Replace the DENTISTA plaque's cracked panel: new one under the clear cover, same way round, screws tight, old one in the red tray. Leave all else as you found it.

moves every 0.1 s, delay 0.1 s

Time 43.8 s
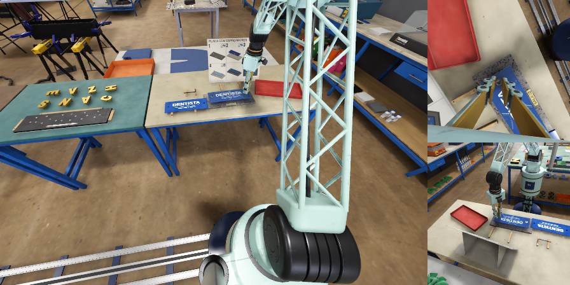C554 R559653475500600500466500406020e556498381

R500500500500460500500
R500499500500459500500
R500499500500459500500
R500499500500460500500
R500500500500460500500
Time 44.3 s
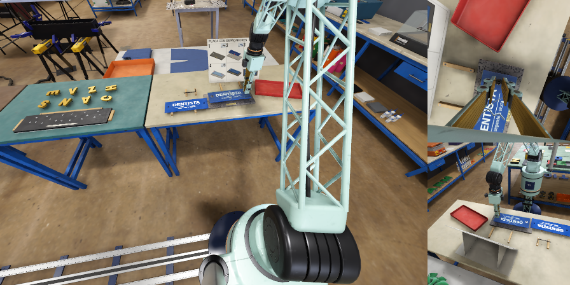C554 R559653476500600500540500408020e556498381

R500500500500459500500
R500499500500459500500
R500499500501459500500
R500500500501460500500
R500500500500470500500
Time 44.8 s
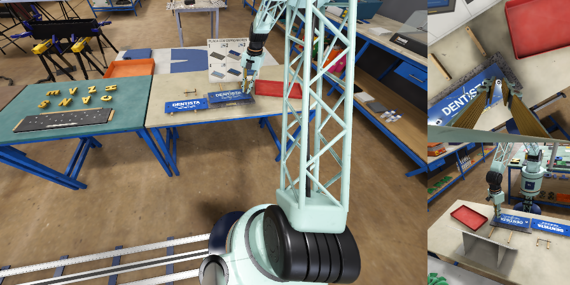C554 R559652475500600500592500461020e556497380

R500500501500486500500
hold
hold
R500501500
R500502500
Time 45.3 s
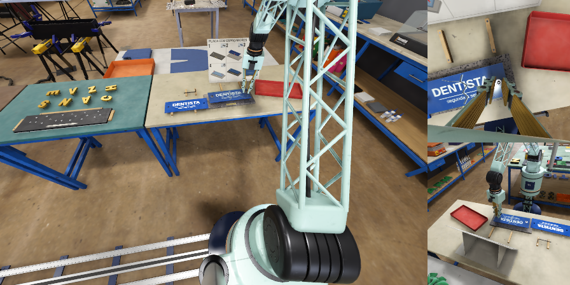C554 R559652475500600500598500480020e556498380

hold
hold
hold
R500500500500500500510
R500500500500500500507
hold
